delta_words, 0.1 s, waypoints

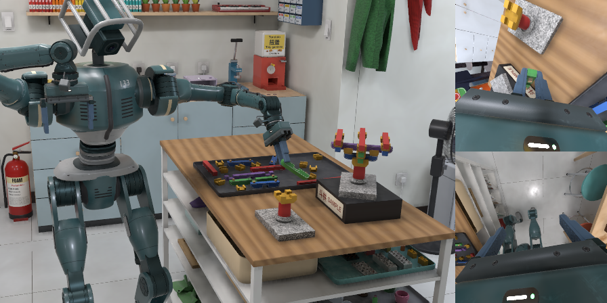R -435 408 1547, 0 100 0, -90 0 -44, 110. L 203 590 1843, 24 79 -56, -45 60 66, 17. Base. Camera 1551, 1 29 96, 100 -2 0

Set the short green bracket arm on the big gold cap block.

R right 0 L left 5 up 1 near 15 tipaway 3 cw 11 tipright 7 close 4 B500500500
